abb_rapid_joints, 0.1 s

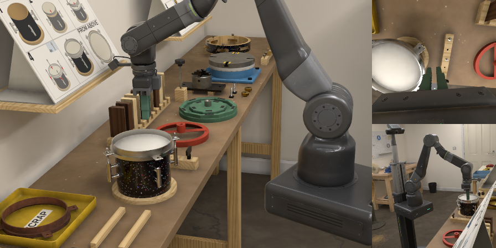R joints -23 37 82 0 61 -9, 554 143 1021, 0 0 -100, 54 -84 0, 10. Torso joints 509. Base. Camera -594 1350 1618, 60 -72 -36, -78 -63 -3
MoveAbsJ [-23.3,36.8,82.2,0.2,60.8,-9.4], vmax, fine, tool0;
g_MoveTo 10.3;
Set_torso [509.1];
Set_base [0.0,0.0,0.0];

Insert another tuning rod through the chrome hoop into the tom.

MoveAbsJ [-18.4,37.4,83.5,0.2,58.9,-9.3], vmax, fine, tool0;
